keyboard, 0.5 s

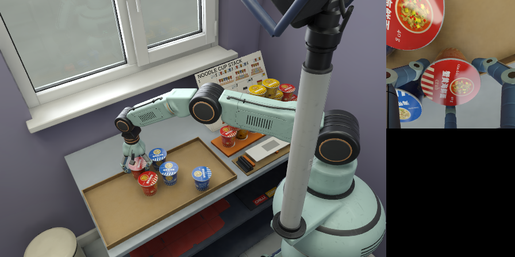R -275 946 885, -1 100 1, -91 -1 42, 69, tips 0 -42 146, 37 21 146, -37 21 146. Base. Camera 1014, -3 65 76, 100 4 0

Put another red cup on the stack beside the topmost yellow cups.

> d1 r66 w1 x16 thumb 0 2 0 index -2 -1 -1 middle 2 -1 0
